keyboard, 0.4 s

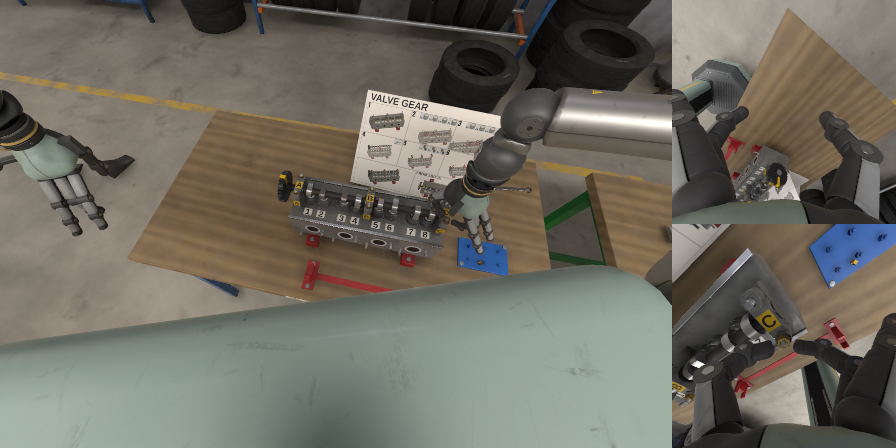R 282 584 300, 0 100 0, 71 0 -70, 19, tips 0 -20 129, 23 103 129, 0 18 130, -23 102 129. L -504 462 311, -1 100 0, -29 0 96, 83, tips 0 52 145, 23 -102 130, 0 -49 146, -23 -102 129. Base. Camera 777, 0 90 44, 100 0 0

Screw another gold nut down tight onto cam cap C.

R> f2 q39 x6 thumb 0 4 0 middle 0 -3 0
